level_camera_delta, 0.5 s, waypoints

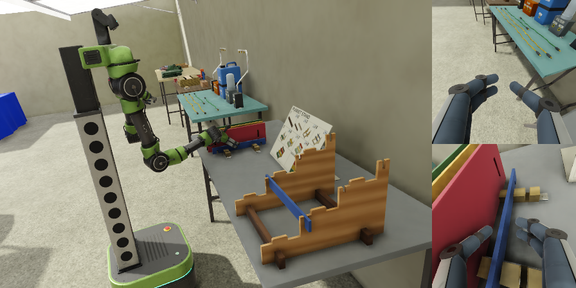R 35 633 1699, 64 61 46, 44 20 -87, 39, tips 0 -29 146, 12 28 147, -12 28 147. L -532 420 2192, 16 57 80, 98 0 -19, 19, tips 0 18 146, 12 -18 146, -12 -17 147. Base. Camera 692, -4 35 94, 99 12 0

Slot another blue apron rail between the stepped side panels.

R532527506500500500501t500500500i500500500m500500500 L500500500500500500499t500500500i500500500m500500500 B500500500
